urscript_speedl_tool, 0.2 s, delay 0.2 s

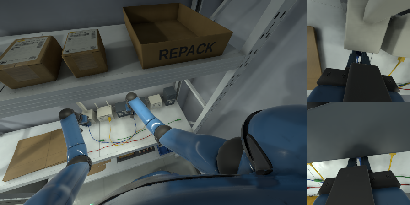R -169 775 491, -11 99 11, 95 8 29, 17. L -502 775 391, 1 97 22, 96 -7 28, 17. Base. Camera 828, 0 79 61, 100 0 0

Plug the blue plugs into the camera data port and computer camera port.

speedl(in_tool([0.000, 0.000, 0.000, 0.00, 0.00, 0.00]), a=5) # right
rq_move(179) # right
speedl(in_tool([0.000, 0.000, 0.000, 0.00, 0.00, 0.00]), a=5) # left
rq_move(179) # left
set_base([0.000, 0.000, 0.00])
